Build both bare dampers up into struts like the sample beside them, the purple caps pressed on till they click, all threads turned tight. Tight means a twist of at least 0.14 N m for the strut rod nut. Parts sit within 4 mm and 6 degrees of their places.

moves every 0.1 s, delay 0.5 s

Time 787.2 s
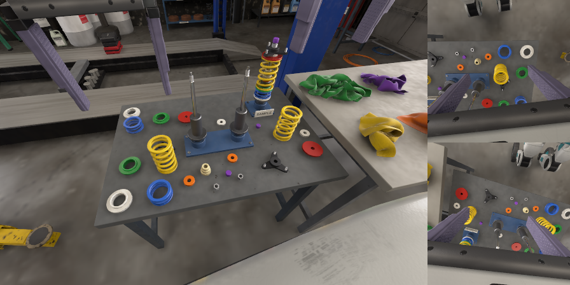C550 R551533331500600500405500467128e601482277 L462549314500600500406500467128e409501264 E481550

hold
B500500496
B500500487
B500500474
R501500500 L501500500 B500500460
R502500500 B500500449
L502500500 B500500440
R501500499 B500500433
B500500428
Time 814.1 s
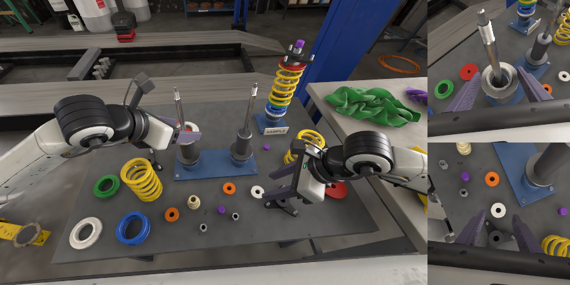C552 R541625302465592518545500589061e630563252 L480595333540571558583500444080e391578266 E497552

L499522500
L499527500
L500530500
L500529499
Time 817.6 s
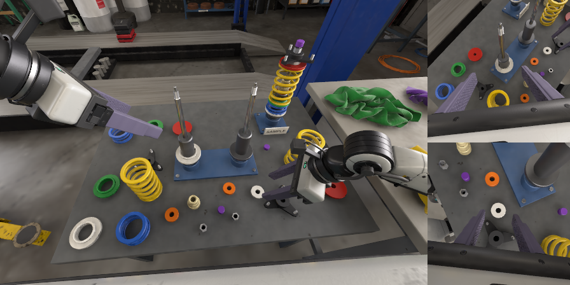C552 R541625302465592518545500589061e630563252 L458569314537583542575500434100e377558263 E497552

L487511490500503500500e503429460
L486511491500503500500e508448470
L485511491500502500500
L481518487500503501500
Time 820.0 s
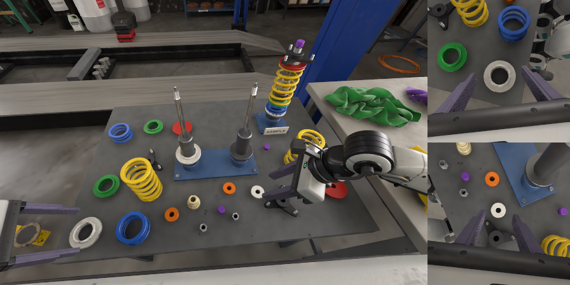C552 R541625302465592518545500589061e630563252 L406632274545587522544500410100e365521207 E497552

L505517502
L503510501
hold
L499500500500500500500
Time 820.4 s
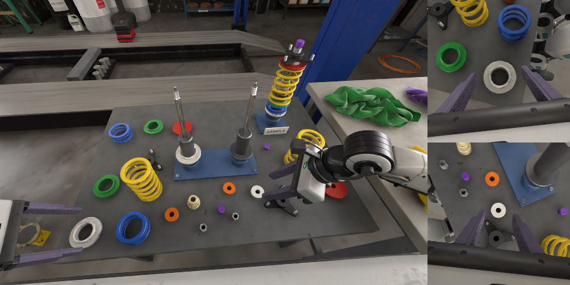C552 R541625302465592518545500589061e629563252 L407635274545587522544500410100e365522208 E497552

hold
hold
L500500500500500500472
hold
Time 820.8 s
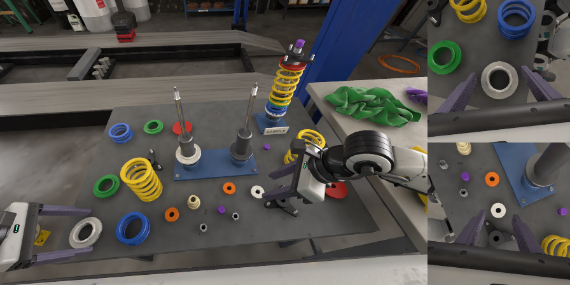C552 R541625302465592518545500589061e630563252 L409641275545587522544500410100e363527212 E497552

hold
hold
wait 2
L501499501
L503492509500501500500
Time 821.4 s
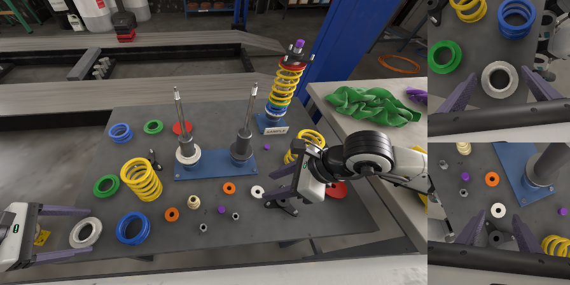C552 R541625302465592518545500589061e630563252 L409641275545587522544500410100e363527212 E497552

L506485519500502500500
L510483531500503500500
L513483540500503500500
L514484546500504500500
L515486546501504500500
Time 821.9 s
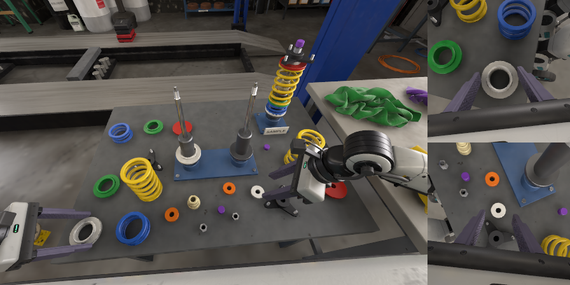C552 R541625302465592518545500589061e630563252 L409640275545587522544500410082e363527212 E497552

L514490539
L511494525
L502501494500495500500
L493508465500490500500
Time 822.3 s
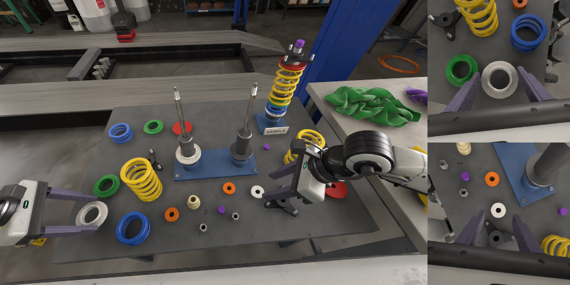C552 R541625302465592518545500589061e630563252 L413634288546587519540500408082e362532216 E497552

L489514454501487500500
L489518459500488500500
L492521472499492499500
L496520485499496499500
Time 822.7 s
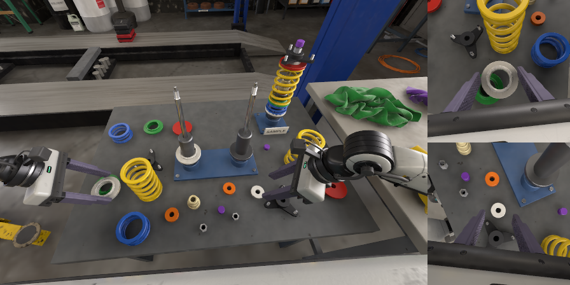C552 R541625302465592518545500589061e630563252 L419629304547587518536500407082e363544226 E497552

L498513494
hold
hold
hold
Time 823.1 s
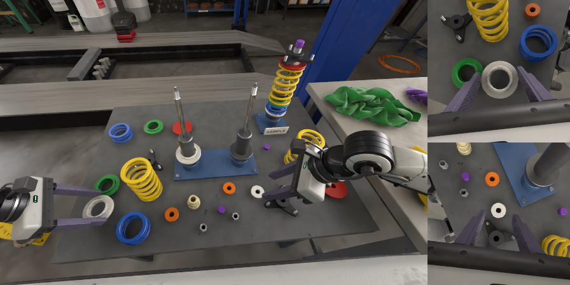C552 R541625302465592518545500589061e629563252 L415635288542587526552501414082e363531216 E497552

L500500500500500500518
hold
hold
hold
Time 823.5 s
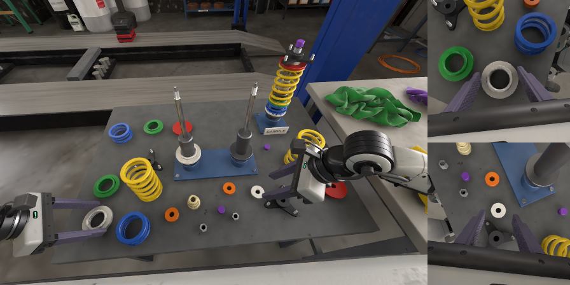C552 R541625302465592518545500589061e630563252 L414640284542586527555499416082e363531216 E497552

L501500500
L501498500503500496500
L501497499506500491500
L499498500507500489500
L499500501507500489500
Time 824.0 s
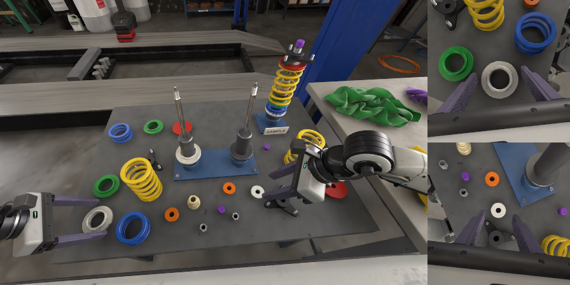C552 R541625302465592518545500589061e630563252 L414640284542587527555499416100e363531215 E497552

L500501500507500491500
L500501501506500493500
L500501501503500496500
hold
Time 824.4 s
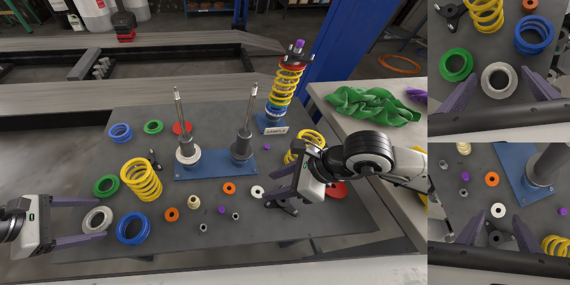C552 R541625302465592518545500589061e630563252 L414640283548582530555499416100e363530214 E497552

hold
hold
hold
L500500500500500500472
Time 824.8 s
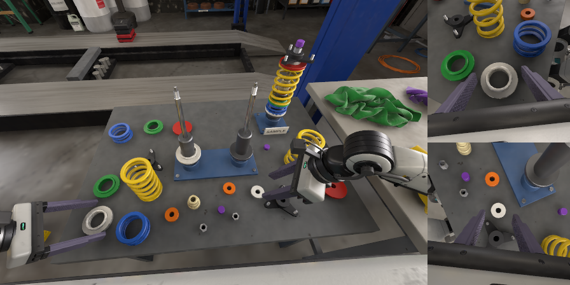C552 R541625302465592518545500589061e630563252 L414640284558572538555500416100e363533213 E497552

hold
hold
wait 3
L500498500
L501487502
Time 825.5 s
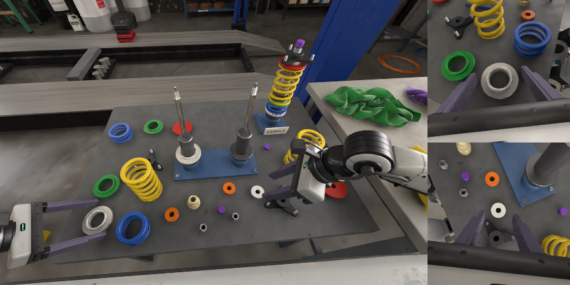C552 R541625302465592518545500589061e630563252 L414640284559571539555500416100e363533213 E497552

L502474505
L505462512500501500500
L509455519
L512454524500502500500e502491495
L514455528
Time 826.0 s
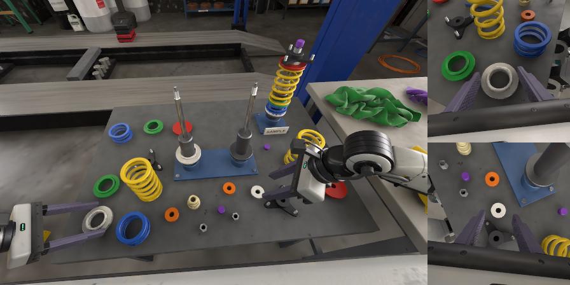C552 R541625302465592518545500589061e630563252 L414640284559571539555500417082e363533213 E497552

L515457531501501499500
L517459532
L518460533500501499500
L519460534500501499500
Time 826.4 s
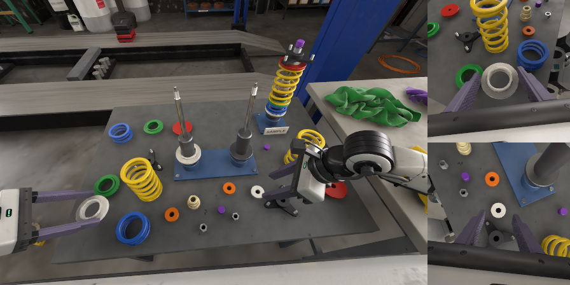C552 R541625302465592518545500589061e630563252 L416625289559571538554500416082e364526209 E497552

L519461535500501499500
L520462534
L522463534501501500500
L523464534501501500500
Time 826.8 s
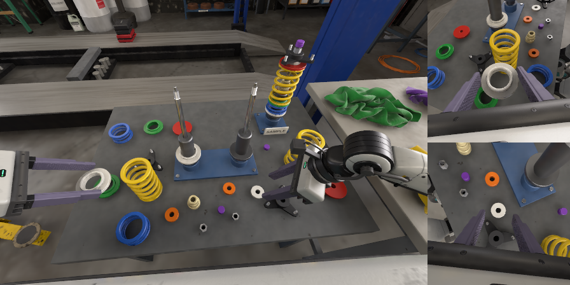C552 R541625302465592518545500589061e630563252 L423606302560571537552500415082e364526211 E497552

L524464534500501500500
L526464532500501500500e516515555
L529465531
L531465528501501499500
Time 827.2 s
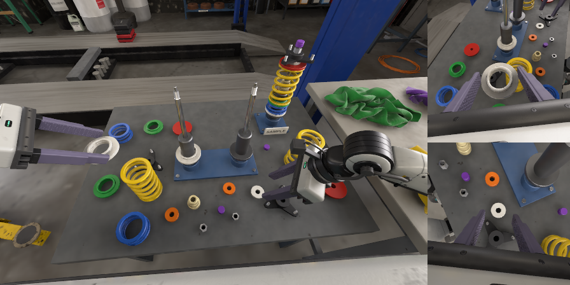C552 R541625302465592518545500589061e630563252 L431589316561571535550499414082e362538223 E497552

L534466525
L537467521500501500500
L542470515
L546473509
